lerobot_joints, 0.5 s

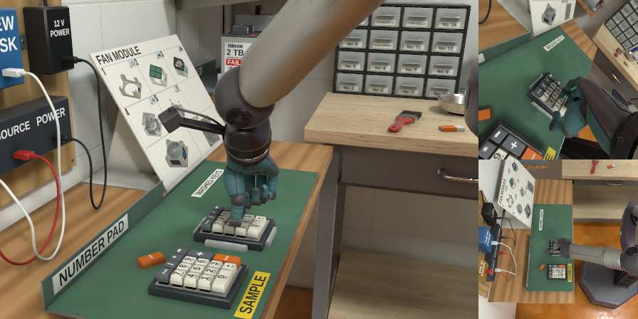R joints -74 76 -48 103 36 33 86, 443 156 48, -2 9 -100, 35 -93 -9, 18, tips 17 26 106, 16 75 113, 7 43 74, -9 40 65, -22 39 59. Torso joints 861. Base. Camera 106 791 398, 44 -83 -33, -88 -47 1
{"j1.pos": -74.3, "j2.pos": 75.5, "j3.pos": -48.5, "j4.pos": 103.1, "j5.pos": 36.3, "j6.pos": 33.1, "j7.pos": 85.8, "grip.pos": 19, "thumb_x.pos": 16.7, "thumb_y.pos": 26.2, "thumb_z.pos": 106.2, "index_x.pos": 15.6, "index_y.pos": 75.3, "index_z.pos": 113.2, "middle_x.pos": 6.5, "middle_y.pos": 43.3, "middle_z.pos": 73.9, "ring_x.pos": -9.5, "ring_y.pos": 40.1, "ring_z.pos": 65.5, "little_x.pos": -21.6, "little_y.pos": 39.3, "little_z.pos": 59.1, "t1.pos": 860.7, "forward.pos": 0.0, "left.pos": 0.0, "turn_left.pos": 0.0}

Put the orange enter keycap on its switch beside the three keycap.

{"j1.pos": -78.5, "j2.pos": 88.6, "j3.pos": -54.8, "j4.pos": 81.9, "j5.pos": 29.4, "j6.pos": 36.4, "j7.pos": 92.0, "grip.pos": 15, "thumb_x.pos": 16.7, "thumb_y.pos": 25.4, "thumb_z.pos": 106.2, "index_x.pos": 17.6, "index_y.pos": 67.3, "index_z.pos": 108.2, "middle_x.pos": 6.5, "middle_y.pos": 43.3, "middle_z.pos": 73.6, "ring_x.pos": -9.5, "ring_y.pos": 40.0, "ring_z.pos": 65.5, "little_x.pos": -21.4, "little_y.pos": 39.3, "little_z.pos": 59.2, "t1.pos": 861.0, "forward.pos": 0.0, "left.pos": -0.1, "turn_left.pos": 0.0}
